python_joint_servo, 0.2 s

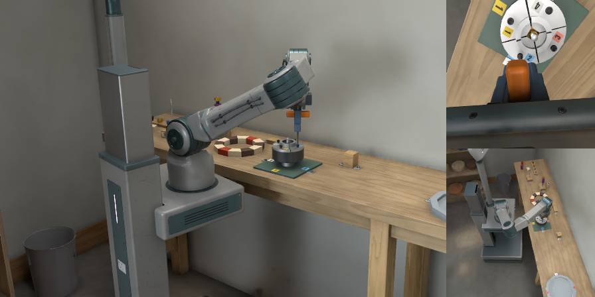R joints 78 63 105 121 121 -88 -91, 429 -91 149, -1 1 -100, 69 73 0, 17. Torso joints 434. Base. Camera -892 -1448 720, 57 76 -32, 79 -61 -4
arm.servo_j([1.367, 1.103, 1.836, 2.113, 2.113, -1.541, -1.586])
arm.gripper.move(0.017)
torso.move(0.434)
base.move(0.000, 0.000, 0.000)

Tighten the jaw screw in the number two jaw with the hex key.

arm.servo_j([1.395, 1.010, 1.786, 2.113, 2.167, -1.448, -1.163])
arm.gripper.move(0.000)
